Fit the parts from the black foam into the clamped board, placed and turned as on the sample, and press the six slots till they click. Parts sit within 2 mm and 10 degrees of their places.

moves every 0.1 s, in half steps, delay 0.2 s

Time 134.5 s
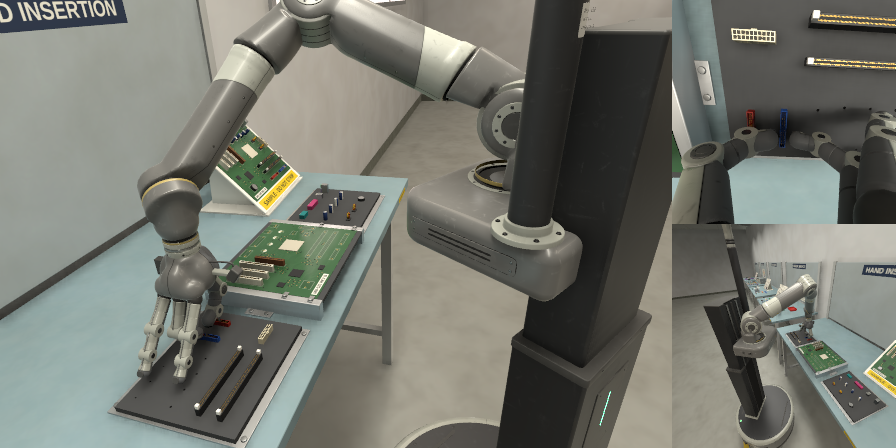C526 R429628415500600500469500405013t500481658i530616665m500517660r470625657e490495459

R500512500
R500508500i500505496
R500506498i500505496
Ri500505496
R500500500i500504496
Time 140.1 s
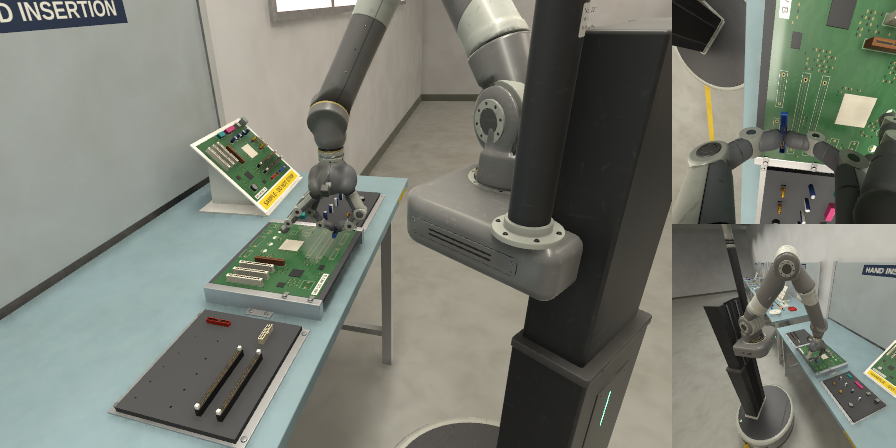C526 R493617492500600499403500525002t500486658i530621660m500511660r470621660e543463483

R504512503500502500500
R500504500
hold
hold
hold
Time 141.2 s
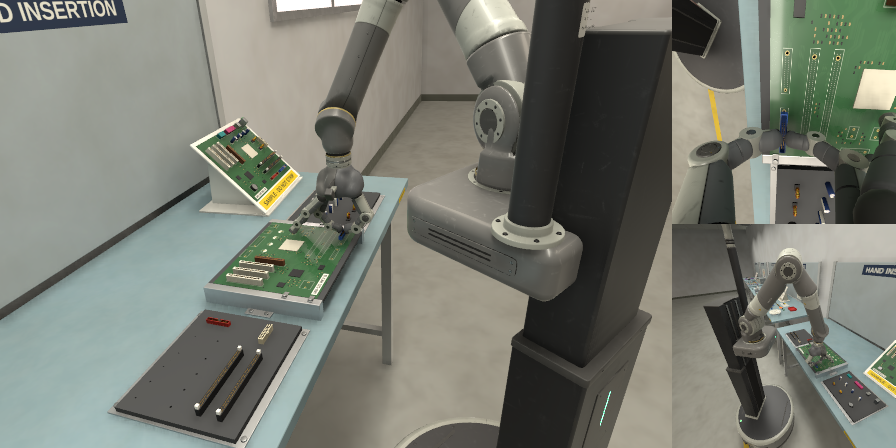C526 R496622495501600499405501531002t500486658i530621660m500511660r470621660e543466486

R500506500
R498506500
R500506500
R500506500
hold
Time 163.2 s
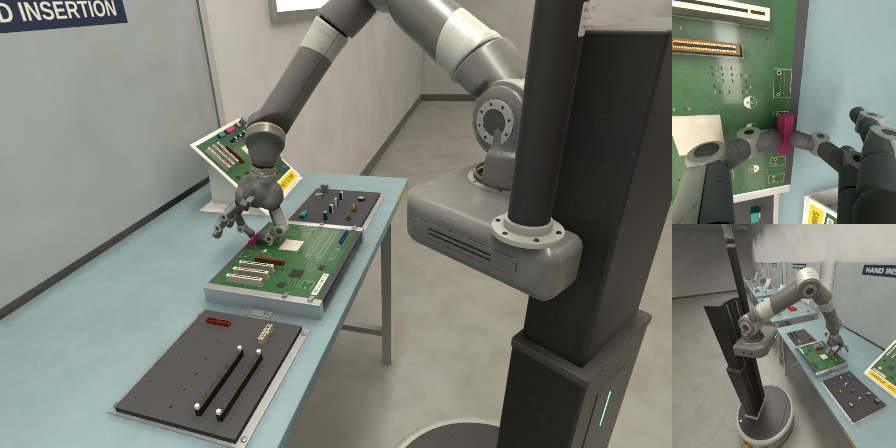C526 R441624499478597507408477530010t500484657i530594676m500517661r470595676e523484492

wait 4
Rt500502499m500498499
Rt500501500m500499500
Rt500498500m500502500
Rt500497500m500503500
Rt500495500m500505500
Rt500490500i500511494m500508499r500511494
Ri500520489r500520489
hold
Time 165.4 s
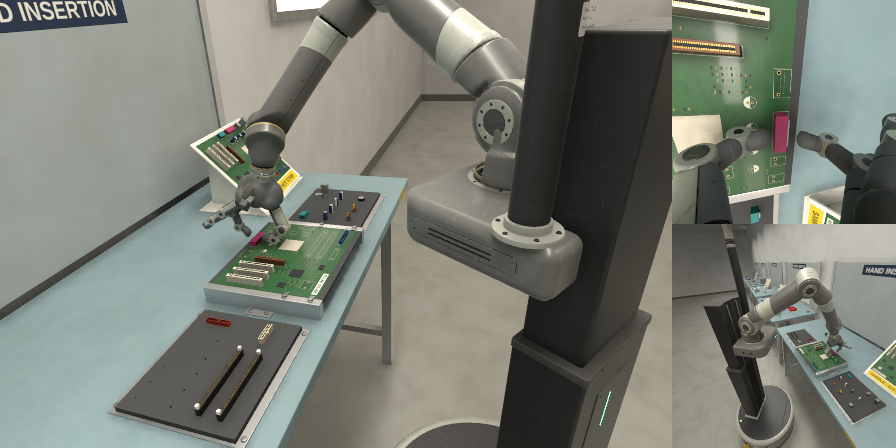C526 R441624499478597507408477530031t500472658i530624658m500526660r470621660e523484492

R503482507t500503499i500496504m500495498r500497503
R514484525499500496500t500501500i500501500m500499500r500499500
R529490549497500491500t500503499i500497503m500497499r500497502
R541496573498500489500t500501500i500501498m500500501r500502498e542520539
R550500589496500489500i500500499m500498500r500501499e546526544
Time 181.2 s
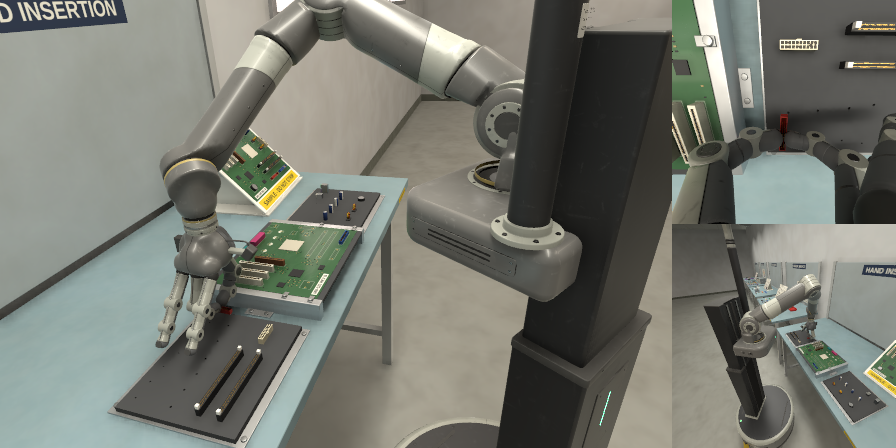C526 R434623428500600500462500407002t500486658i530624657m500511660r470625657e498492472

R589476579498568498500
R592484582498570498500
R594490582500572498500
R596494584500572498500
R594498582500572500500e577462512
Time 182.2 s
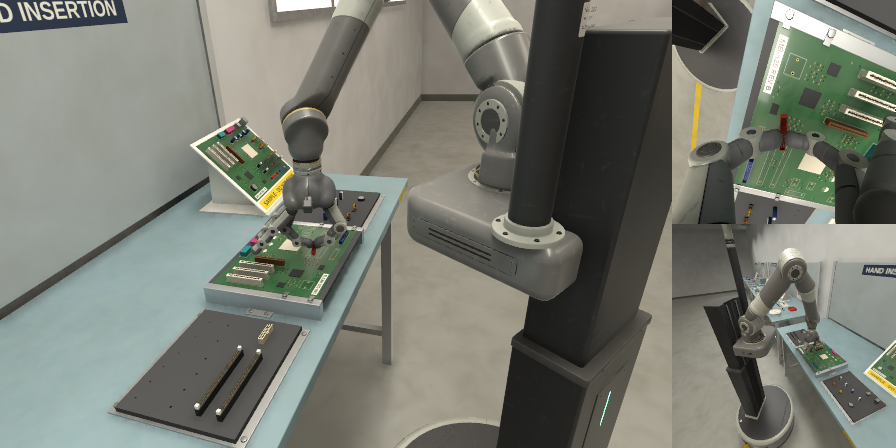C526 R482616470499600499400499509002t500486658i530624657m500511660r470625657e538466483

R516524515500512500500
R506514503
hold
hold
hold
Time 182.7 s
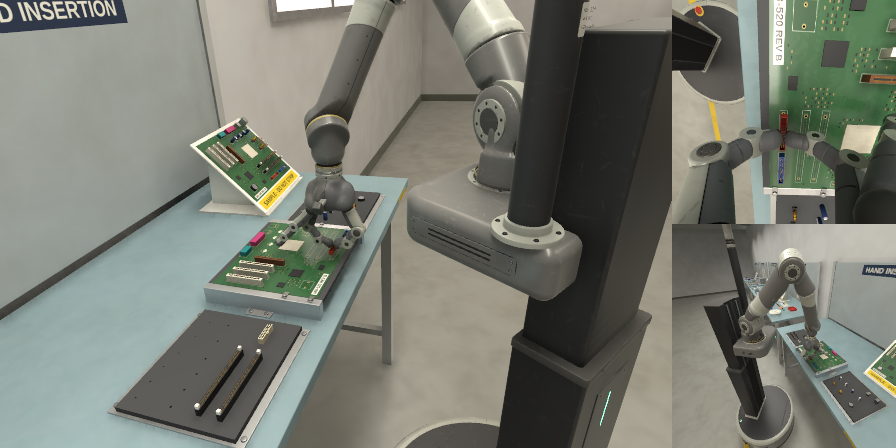C526 R490621477499600499405499532002t500486658i530624657m500511660r470625657e540466485

hold
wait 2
R500504502
R500508502
R500510502
R500508500
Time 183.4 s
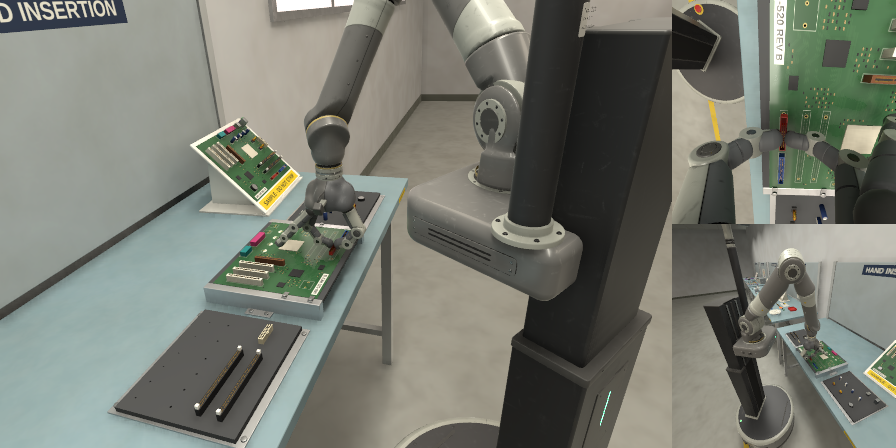C526 R490622477499600499405500532002t500486658i530624657m500511660r470625657e539466485

R500506498
R500506500
R500506500
R500506500
hold
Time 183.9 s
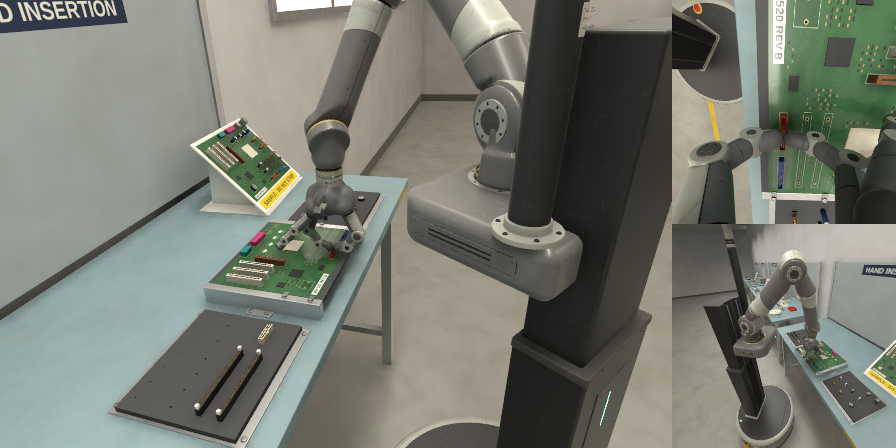C526 R490624477499600499405500532002t500486658i530624657m500511660r470625657e538468486

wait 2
Rt500504498i500501499m500494497r500501499
Rt500501499m500498499
Rt500499500i500500501m500501500r500499500
Rt500498500i500500501m500502500r500500501
R500500500500500498500t500496500m500504500
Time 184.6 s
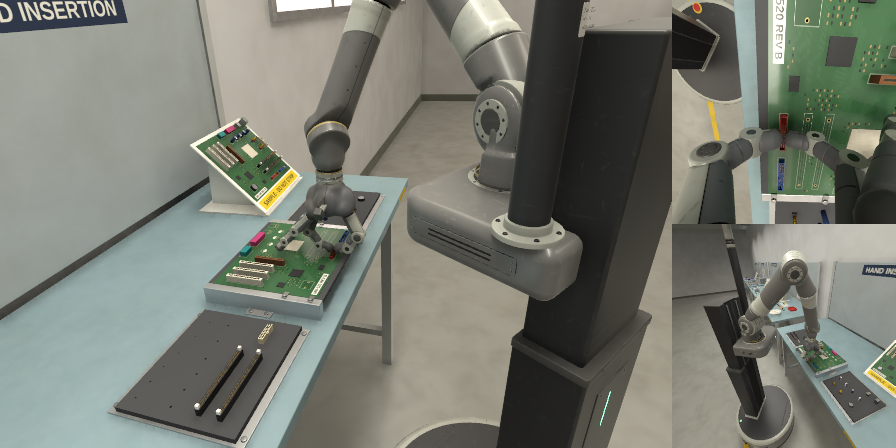C526 R490624477499600499405499532002t500486658i530625657m500511660r470625657e537468486

Rt500493500m500508500
Rt500489500m500512500
Rt500491500i500501499
hold
hold
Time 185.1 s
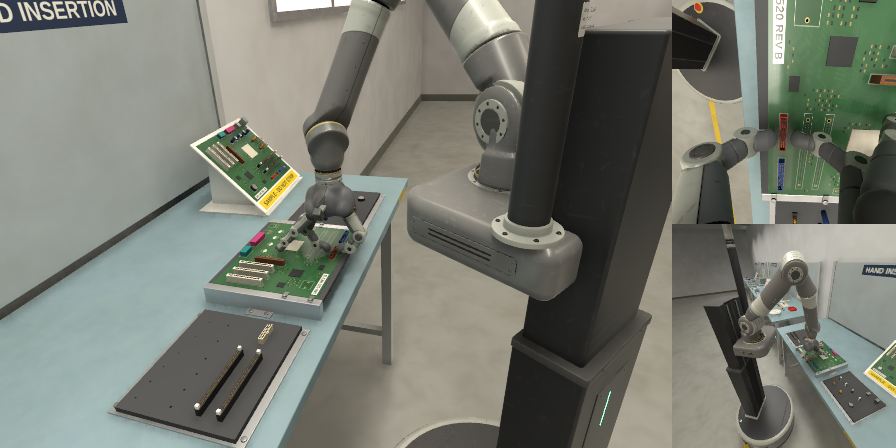C526 R490624477500600500405500532019t500478658i530624657m500520660r470624657e537468486

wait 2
R500498500
R500492500
R502486502
R504484515500512500500
R507486530500526500500
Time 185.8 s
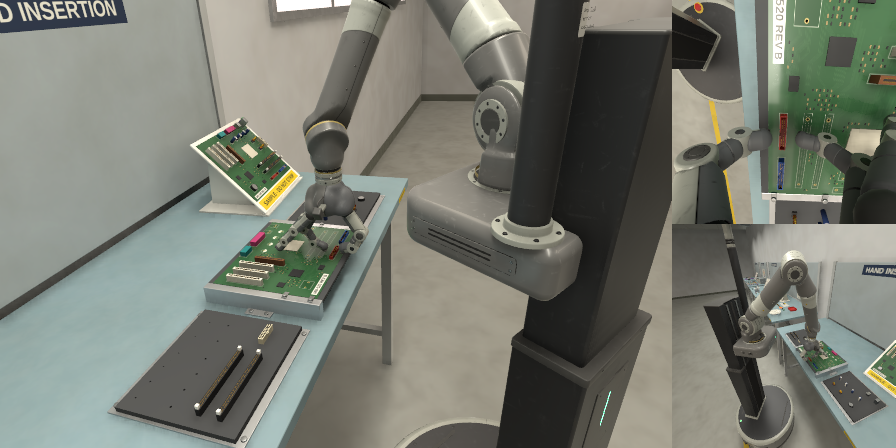C526 R490624477500600500405500532027t500473658i530625657m500524660r470624657e537468485

R514488553500542500500e531496509
R518490574500558500500e536498516
R522492591500574500500e534502518
R524494601500584500500e530504517
R526496605500586500500e525508518
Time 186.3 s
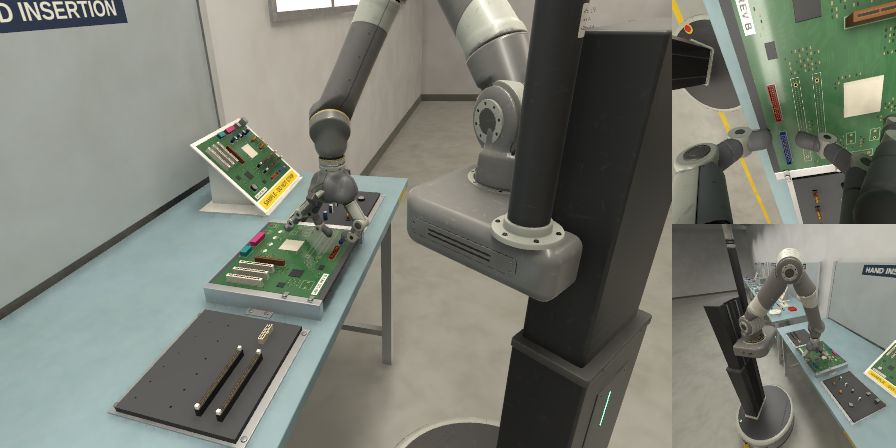C526 R493620489500600500420500560027t500473658i530625657m500524660r470624657e544466487

R525498607502586500500e519512519
R526500605502586500500
R526502605502586500500
R523504607502586500500
R524506605500584500500
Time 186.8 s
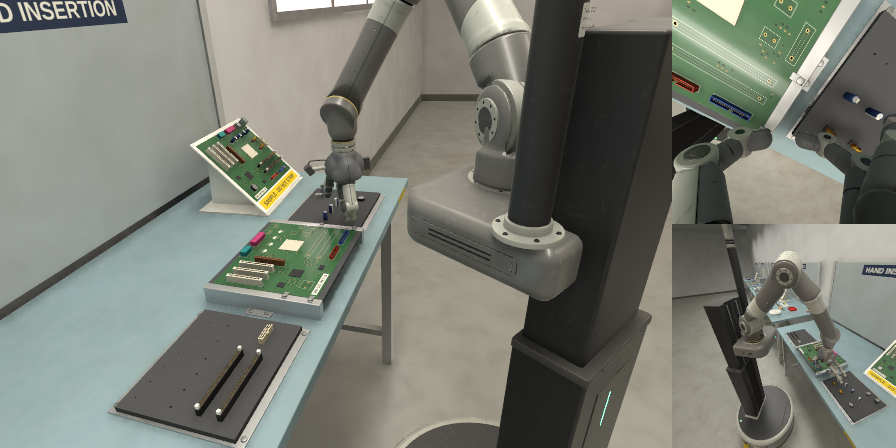C526 R500619518500600500491500600027t500473658i530625657m500524660r470624657e551469493

R526506605500584500500e501530529
R526508605502586500500e499534530
R524512605502584500500e493540531
R523516599502580498500e487544530
R521520584502568498500
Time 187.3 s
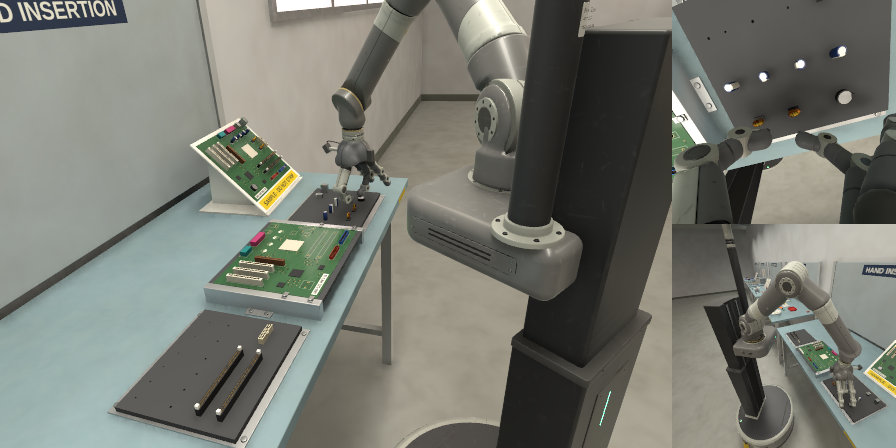C526 R507621548500600499568501573027t500473658i530625657m500524660r470624657e551477500

R516520565502554500500
R509522542502534500500
R505522521502516500500
R501514506
hold
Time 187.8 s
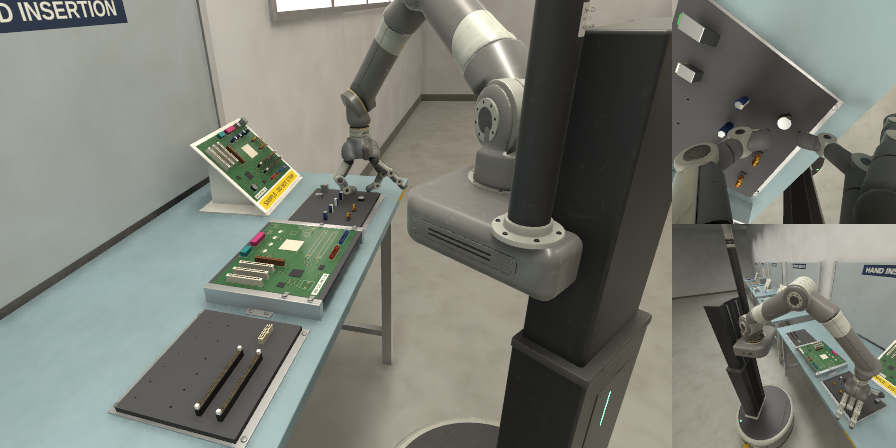C526 R512626568500600499597500522027t500473658i530625657m500524660r470624657e549489508

hold
hold
hold
hold
hold
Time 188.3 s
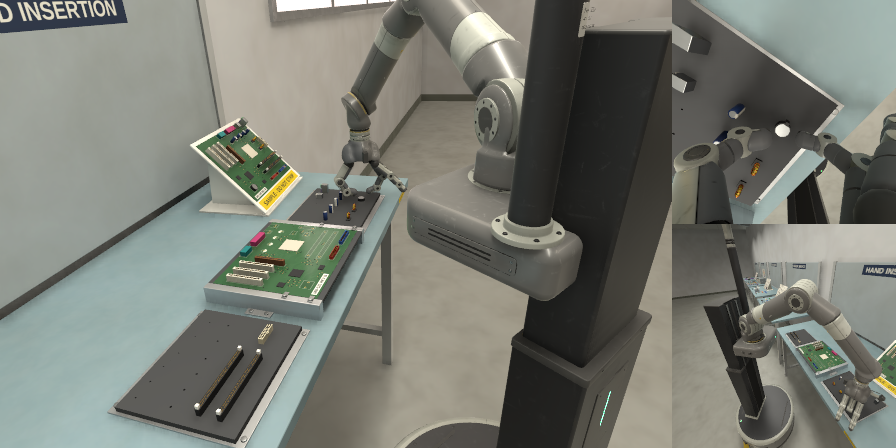C526 R512628569500600500598500520027t500473658i530625657m500524660r470624657e548490508

R500506500500498500500
R500510500500496500500
R498514500
R500512500
R500510500
R500506500
hold
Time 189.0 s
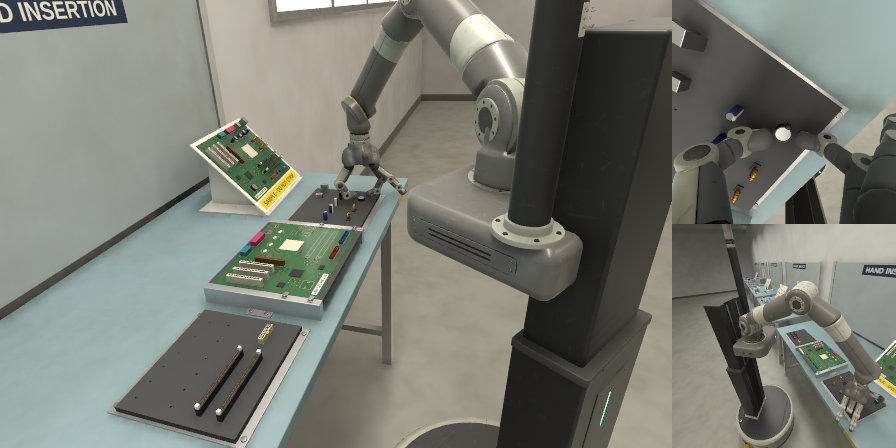C526 R512631569500600500598500522027t500473658i530625657m500524660r470624657e548492509

hold
hold
Rt500507500m500495500
hold
Rm500495500
Rt500504500m500495500
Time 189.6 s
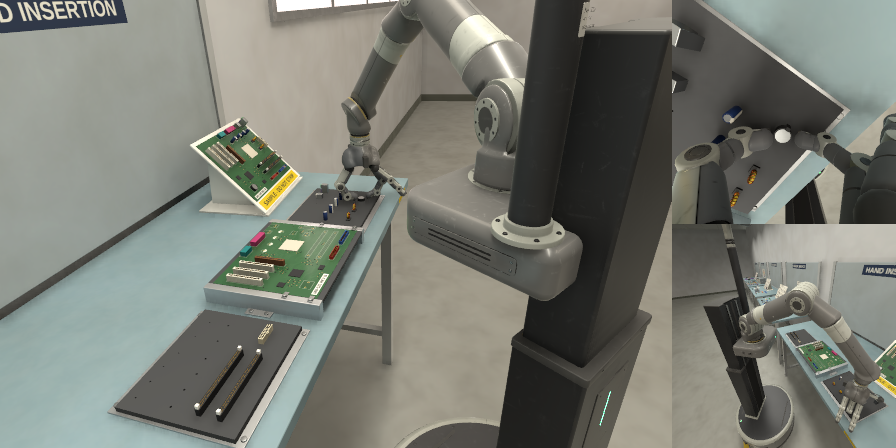C526 R512632569500600500598500522023t500476658i530625657m500522660r470624657e548492510

Rt500498500m500495500
Rt500498499m500499499
Rt500500498i500497502m500496497r500498502
Rt500503498i500494505r500495505
R500496500t500504499i500493506m500496499r500493506
R500490500i500493506r500492506
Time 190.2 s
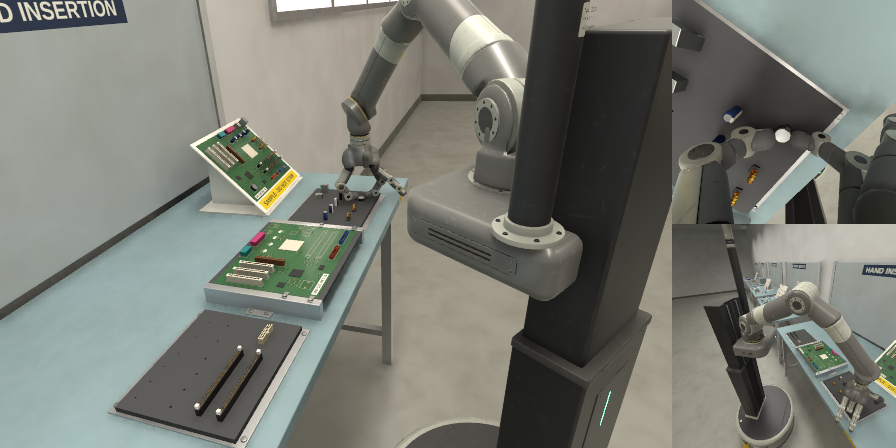C526 R512632569500600500598500522016t500478658i530624657m500517660r470624657e548492510

R500484500t500504499i500492506m500495499r500493505
R500480500t500505498i500492506m500494497r500492506
R496474487i500492505m500492497r500492505
R491470468t500505497i500492505m500492496r500492505
R483470443i500492505r500492505
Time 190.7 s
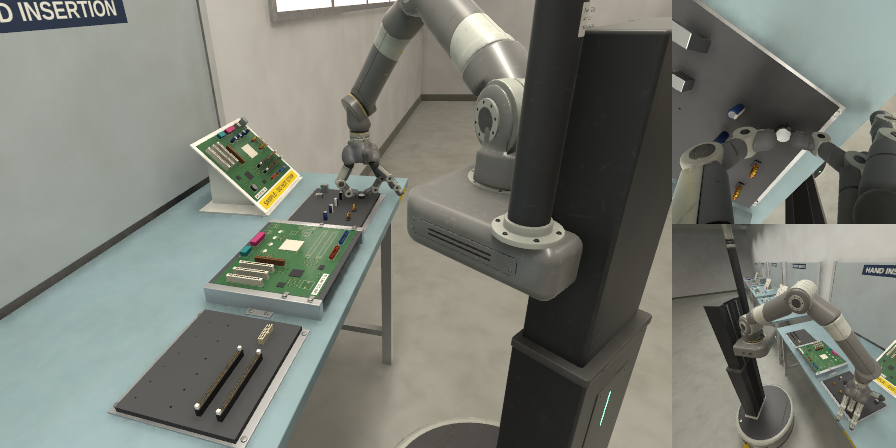C526 R512628569500600500598500522015t500479658i530613666m500517660r470614665e548490509

R474474413i500492505r500492505
R469478392i500492504r500492505e484444451
R466480383e480446446
R467484381i500496502r500496502e474452445
R465490381i500496502e472458447
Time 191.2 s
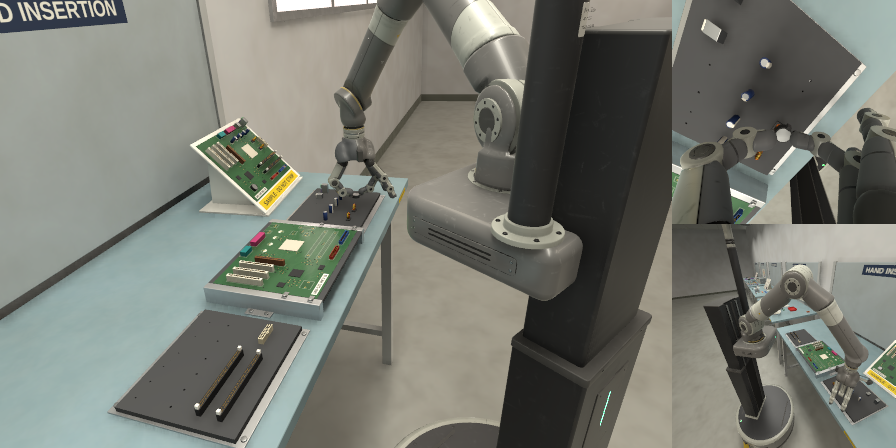C526 R506621550500600500598500522015t500479658i530601674m500517660r470602673e545477498

R465492381498502500500e472464447
R466492383r500498501e470468445
R467494381e468472444
R465496381e468476444
R465498381e467480444
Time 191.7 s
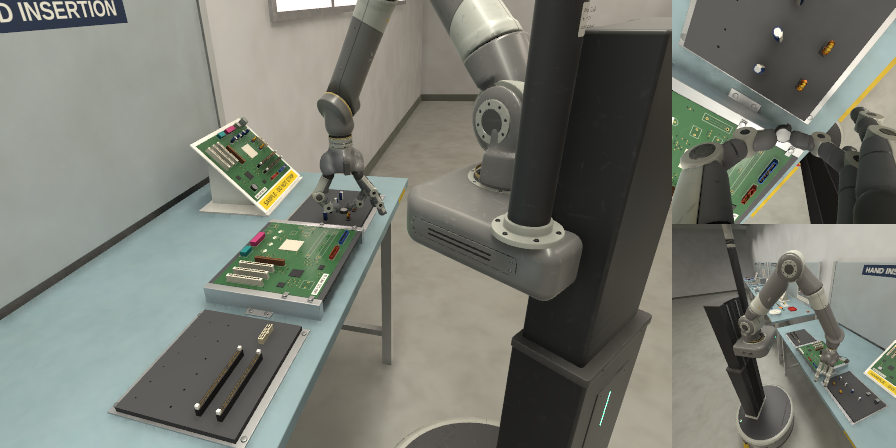C526 R497618517500600500598500521015t500479658i530595676m500517660r470597675e537465482

R465498381e467482442
R465498381e465486440
R465500381e465490440
R465504381500502500500e465494440
R465506381
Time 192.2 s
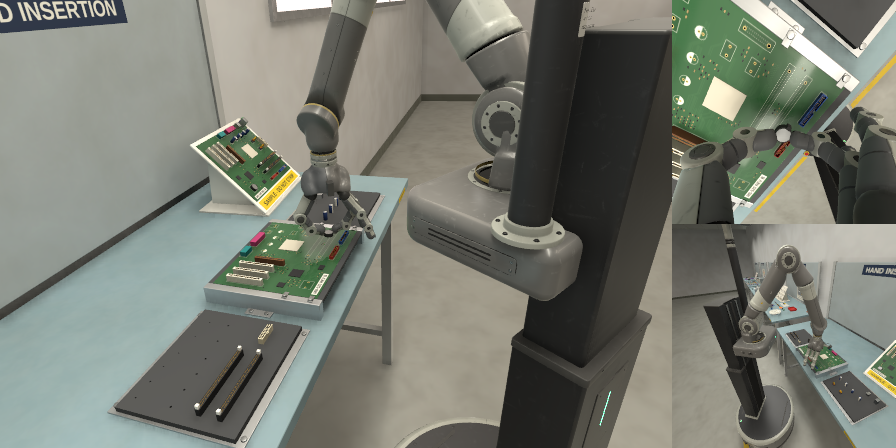C526 R488617487500600500598500521015t500479658i530595676m500517660r470596676e528460465

R468508387
R472510400
R479514428
R488516460
R495514483
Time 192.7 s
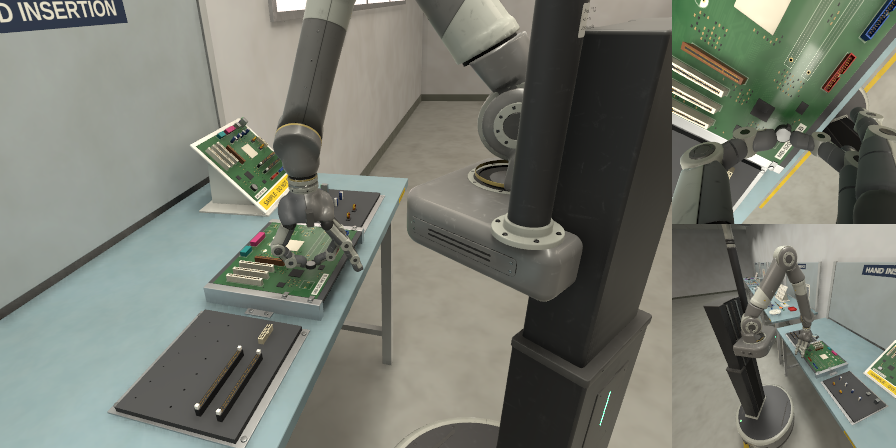C526 R478619452500600501598500520015t500479658i530595676m500517660r470596676e517459447

hold
hold
hold
R500500500
hold
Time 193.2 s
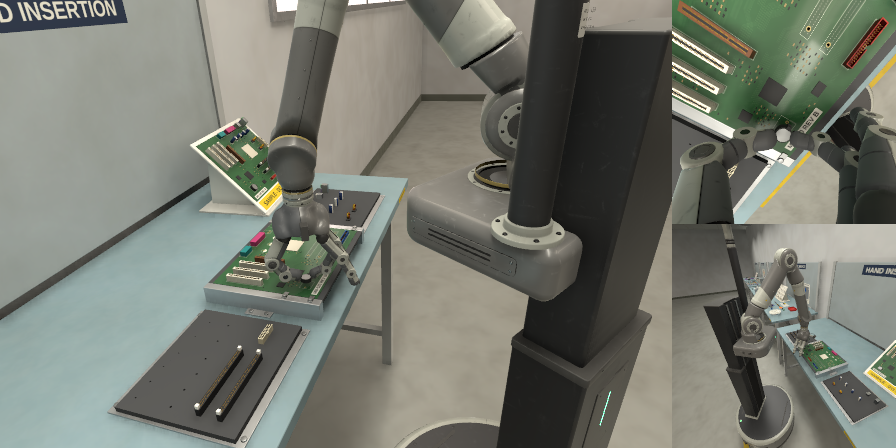C526 R476622446500600500598500520015t500479658i530595676m500517660r470596676e514461444

hold
hold
R500504500501496496500
R500508500499494492500e483510491
R498508500
R498506500500500498500
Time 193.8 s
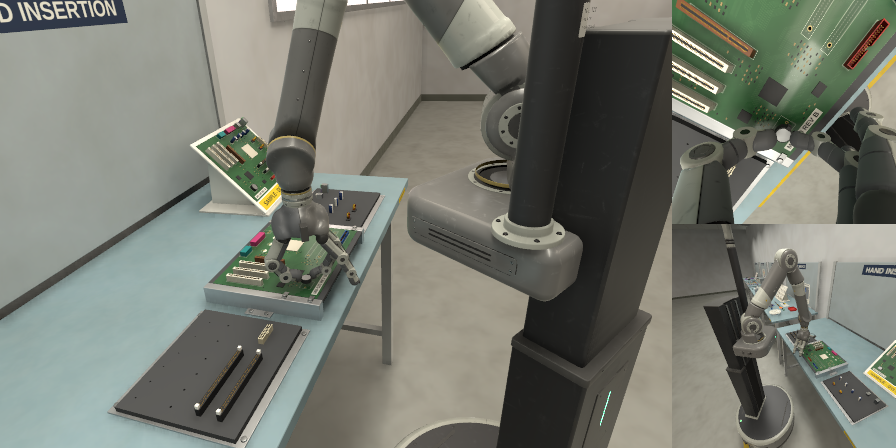C526 R476622446502600500598498522015t500479658i530595676m500517660r470596676e513461444

R502506500
R502506500e492504489
R500506500e492504487
R500506500e493504491
hold
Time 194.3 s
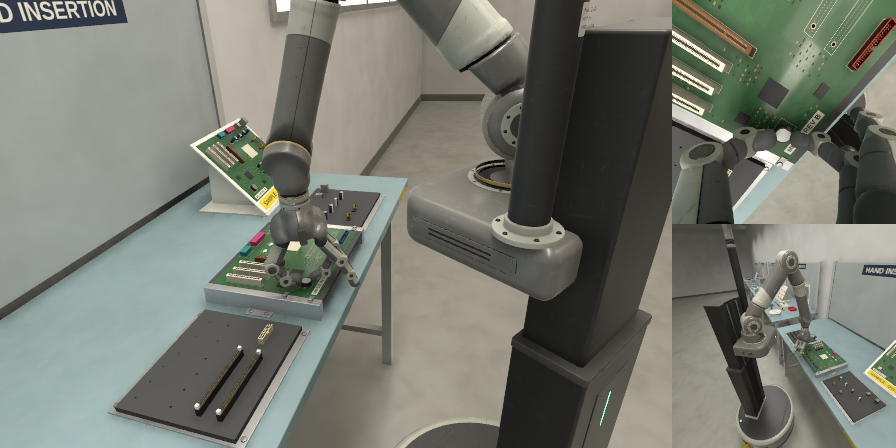C526 R476624446504600500597496523015t500479658i530595676m500517660r470596676e510463442

hold
Rt500504499m500493497
Rt500501500m500498499
Rt500499500m500501500
Rt500498500m500502500
Rt500496500m500504500
Rt500494500i500504498m500507500r500504498
Rt500496500i500516491m500505500r500516491
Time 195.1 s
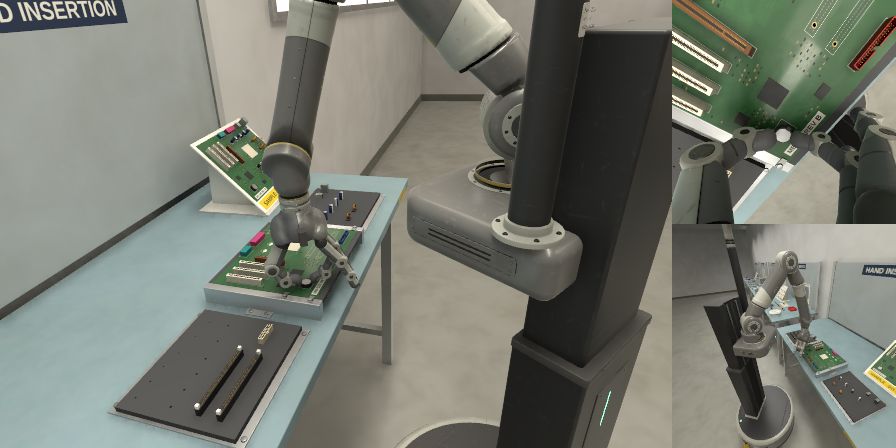C526 R476625446504600500597496523016t500478658i530595676m500518660r470596676e509464441

Ri500517491r500517490
Ri500516490r500516490
Ri500514490r500513490
R500498500i500510492r500511491
R500488500i500509492r500508493
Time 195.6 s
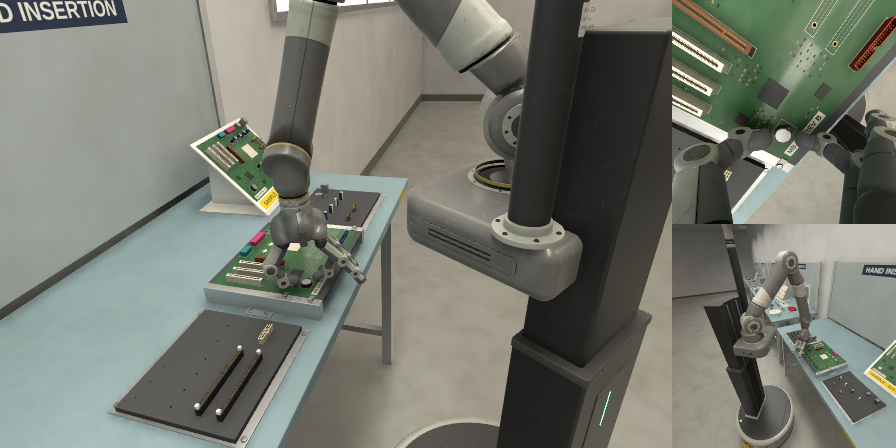C526 R476625446504600500597496523027t500474658i530612667m500524660r470612667e509464441

R502476500
R502466500i500505496e525478482
R500462500
R498474498i500505496r500501499
R500492500i500504496
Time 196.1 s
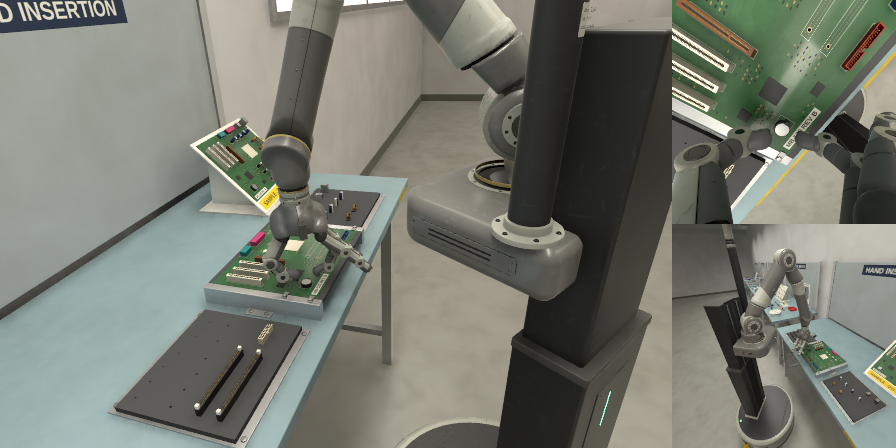C526 R476620446504600500597496523027t500473658i530620662m500524660r470624658e513460439

Ri500502498
hold
Rm500501500
Rt500493508m500508507
Rt500475518m500528518
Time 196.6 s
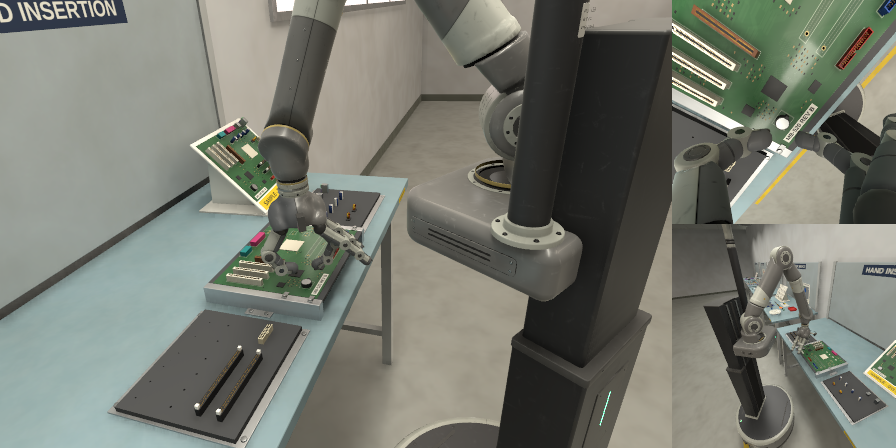C526 R476617446504600500597496523027t500473658i530624657m500524660r470624657e516459438

Rt500452520m500551519
Rt500446512m500556510
Rt500459503
Rm500520497
Rt500488496
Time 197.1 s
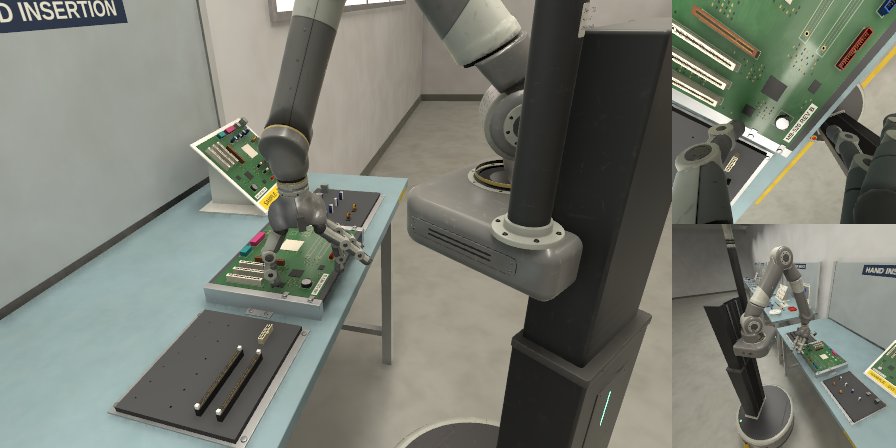C526 R476617446504600500597496523130t500425680i530624657m500579681r470624657e516459438

Rt500494498
R500500502t500500499m500496500
R502494511500496500500t500510499m500488500
R508490526500492500500
R516488553500486500500t500510499m500490499
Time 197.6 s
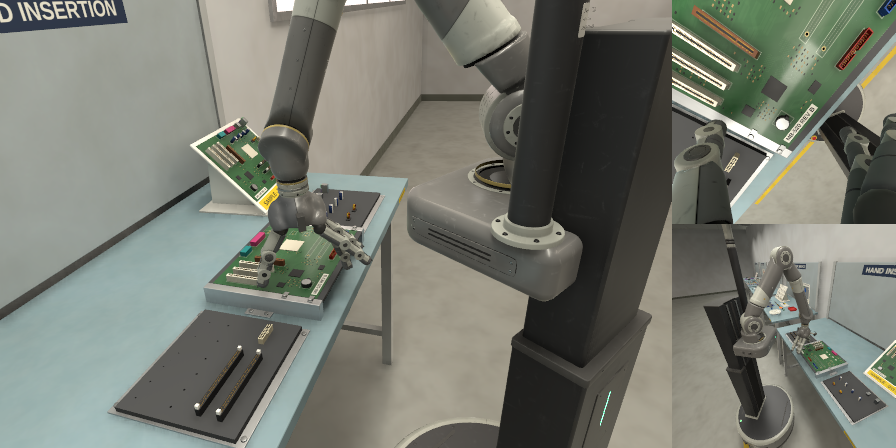C526 R476617447504600500597496523152t500410677i530624657m500587679r470624657e515459438

R522488578500478500500t500508499m500490499
R528490600500472502500t500507500m500489500
R534494615500468502500t500507500m500488500
R535496621500466500500t500507500m500488500
R533498621500468500500t500507500m500488500
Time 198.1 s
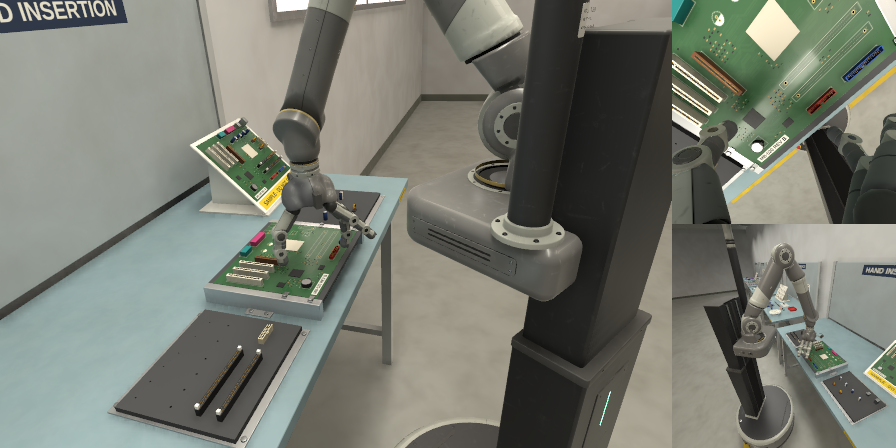C526 R482614467503600501591497542121t500425676i530625657m500569678r470624657e521457448

R535500619500468500500t500508500m500488500e537510575
R535500619500466502500t500508500m500488500
R535502621500466502500t500509500m500488500
R533504621500466500500t500509500m500488500
R533506621500466500500t500509500m500488500
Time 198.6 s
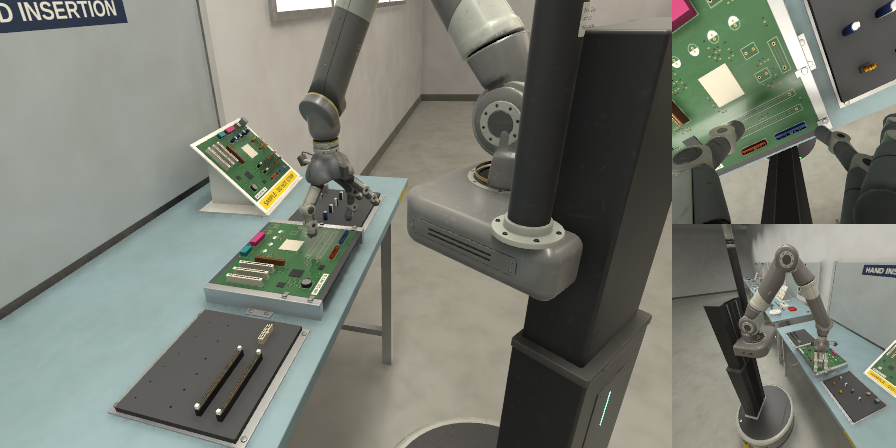C526 R491613501502600501572499569093t500435676i530625657m500551678r470624657e531459468

R533508619500468502500t500510500m500488500
R535510619502468502500t500510500m500488500
R534512617502468502500t500509500m500488500
R528516604500470500500t500511500m500489500
R523520585500476500500t500512500m500495500
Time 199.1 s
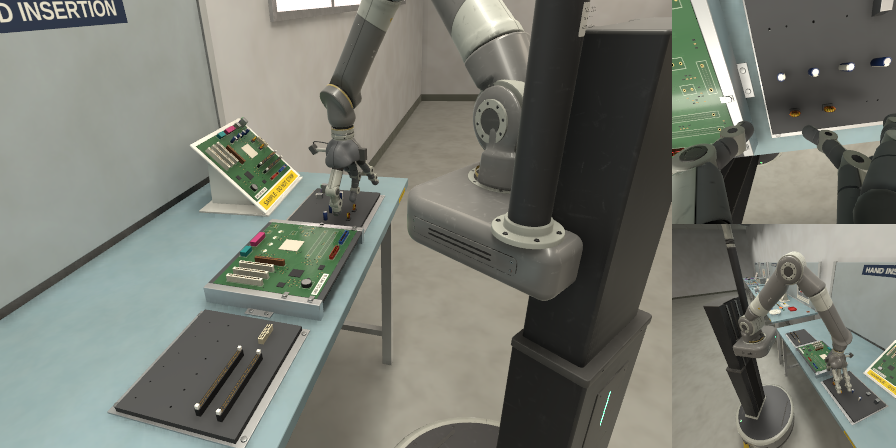C526 R501616534500600500546499589063t500448676i530625657m500534678r470624657e541468487

R514522553502486500500t500512500m500495500
R508520524502494500500t500513500e511522522
R503512507t500513500m500498500e508510511
Rt500506499m500498499e502502502
R498500500t500503498i500498502m500494498r500498502
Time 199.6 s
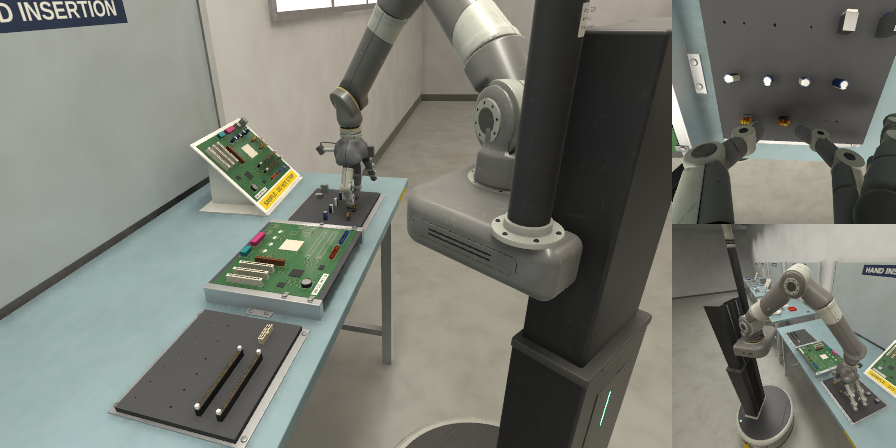C526 R505621550500600500532500595038t500463677i530625657m500524678r470624657e546478499

Rt500504500i500500499m500501500r500501500
Rt500503500i500499500m500498500r500500501
Rt500505499i500497503m500495499r500496503
Rt500508498i500494505m500490497r500493506
Rt500501500i500501499m500502500r500502499
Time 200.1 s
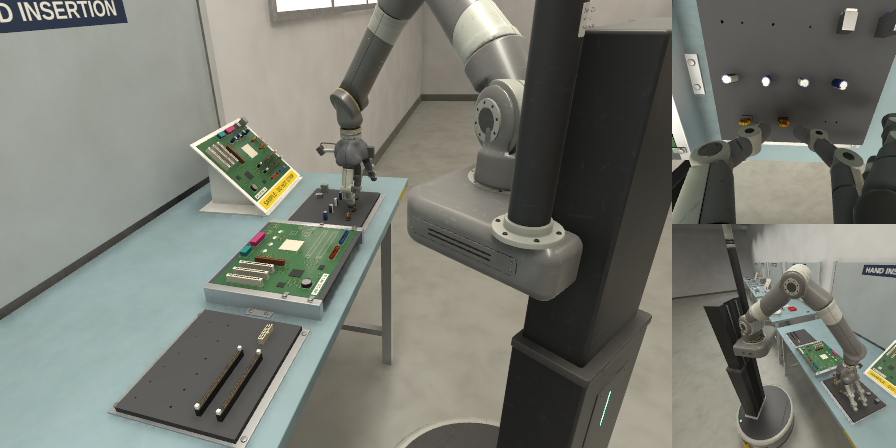C526 R505621551500600500532500595028t500471676i530623658m500522677r470624658e547478500

Rt500501501i500502498m500507502
hold
R500502500m500504501
R500508498500498500500
R500518498i500505496
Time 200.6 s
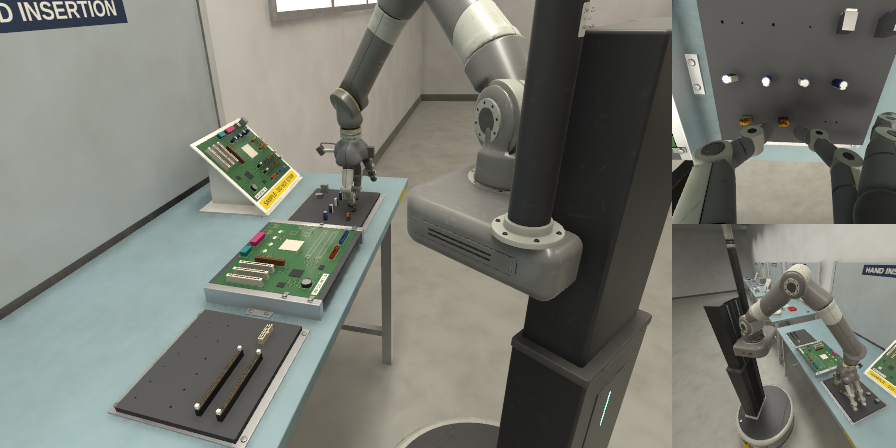C526 R505621551500600500532500595026t500474676i530621661m500523678r470624657e547478500

R500522500
R500522500i500503497
R500518500
R500510500
hold
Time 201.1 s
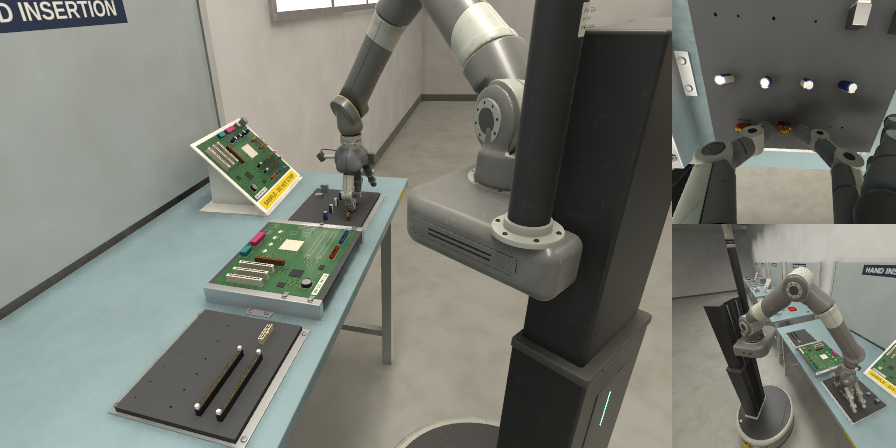C526 R505627550500600500531500595027t500474676i530625657m500524678r470624657e545481502

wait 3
Rt500505500m500495500
hold
Rt500505500
Rt500505500m500495500
Rt500505500m500495500
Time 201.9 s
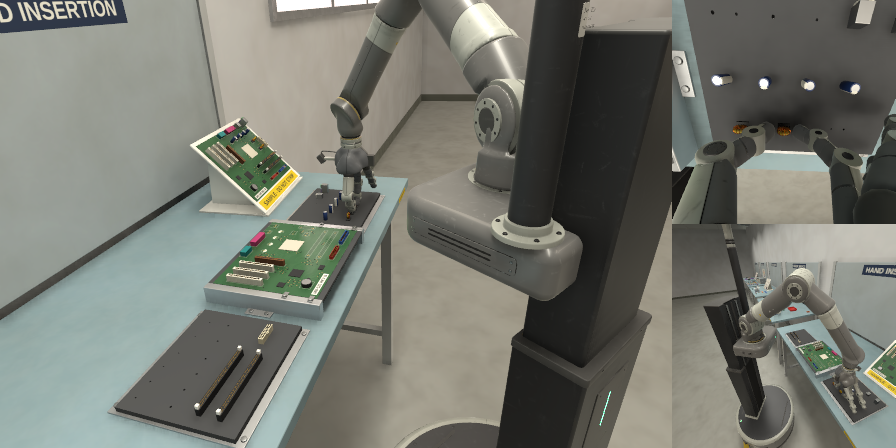C526 R505627550500600500531500595021t500477676i530625656m500521678r470624657e545482502

Rt500501500m500499500
Rt500502499i500498502m500496498r500498501
Rt500505497i500493506m500491496r500493506
R500498500r500493506
R500492500t500506498i500493506r500492506
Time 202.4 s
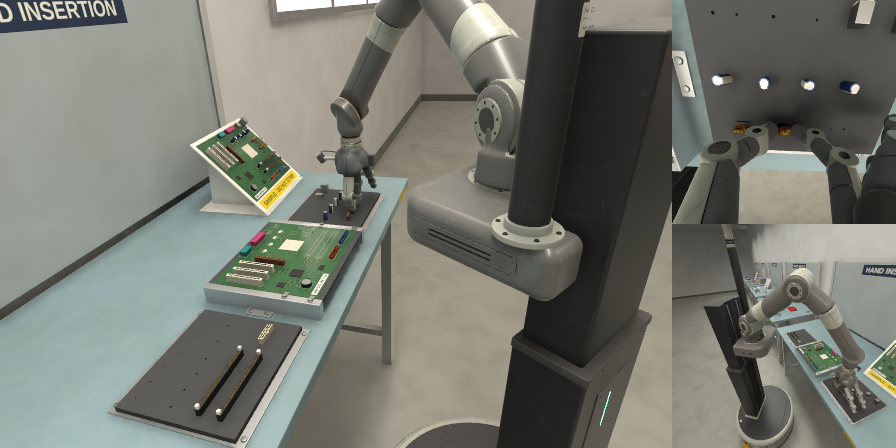C526 R505627550500600500531500595015t500480676i530624657m500518678r470623658e545482502

R500484500i500492506r500492506
R500478500i500492506r500492506
R495472493i500492506r500492505
R485466479i500492505r500492505
R467462456i500492505r500492505
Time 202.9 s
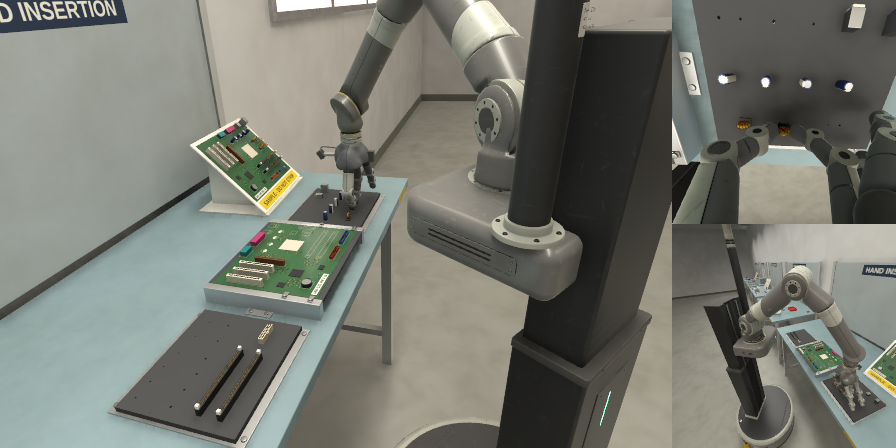C526 R505623550500600500531500595014t500480676i530613667m500518678r470612667e546480501

R449464427r500492505
R435470411i500493504r500492504
R430480404
R429488401r500495502
R427496399
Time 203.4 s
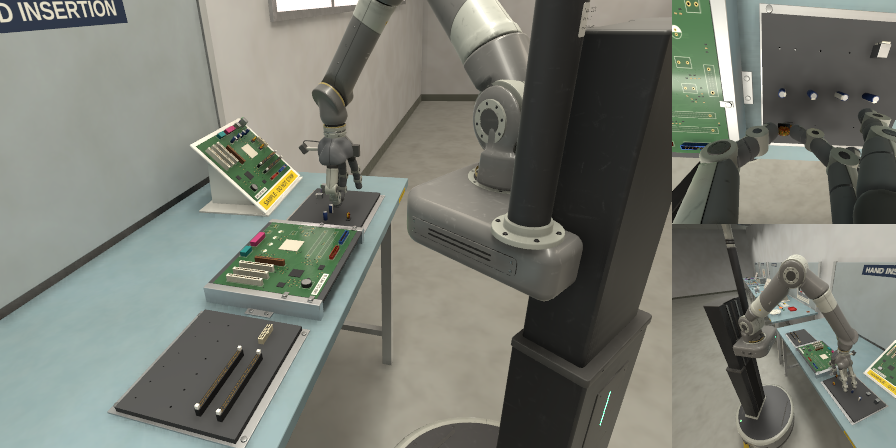C526 R492614533500600501531499595014t500480676i530602673m500518678r470599674e541471490

R432502404i500498501r500497501e461494467
R440510417
R457516442
R475520466
R490516484
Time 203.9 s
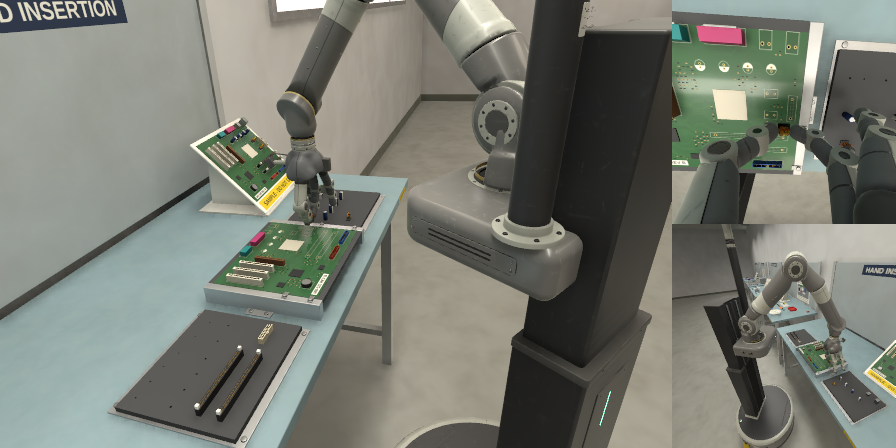C526 R474615507501600501531499595014t500480676i530599675m500518678r470594676e529467479

hold
R500502500
hold
hold
hold
hold
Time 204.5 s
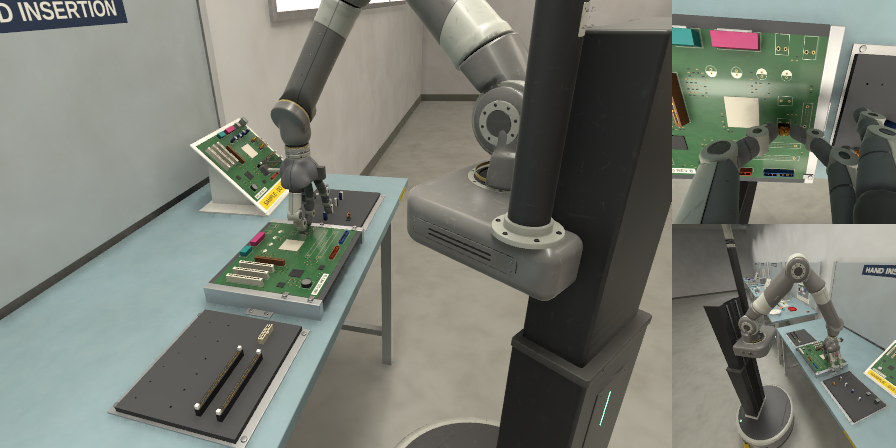C526 R472618504500600500531500595014t500480676i530599675m500518678r470594676e525469478

hold
R500504500
R502508502498500502500
R502508502
R502506500
R500506498
R500506500
